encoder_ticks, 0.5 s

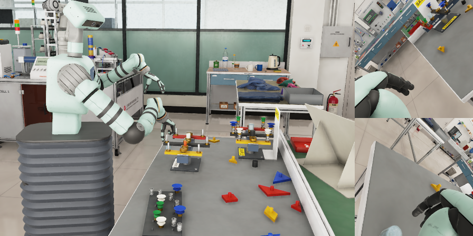R joints 49 12 -54 95 48 -90 64, 448 84 860, 0 -1 -100, 82 57 0, 36, tips 12 6 105, 12 73 105, 6 36 62. L joints 5 64 24 123 102 -105 45, 400 412 1038, 0 0 -100, -98 17 0, 81, tips 13 10 103, 18 -89 104, 3 -90 105. Torso joints 274. Base. Camera 252 -1683 1382, 13 96 -23, 99 -13 1
2600,2184,1436,3130,2589,1021,2777,36,12,6,105,12,73,105,6,36,62,2103,2772,2326,3444,3206,855,2561,81,13,10,103,18,-89,104,3,-90,105,274,0,0,2048

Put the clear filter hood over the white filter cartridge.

2575,2183,1409,3086,2533,1106,2748,25,12,12,105,12,63,105,6,36,62,2103,2772,2326,3444,3206,855,2561,81,13,10,103,18,-89,104,3,-90,105,274,0,0,2048
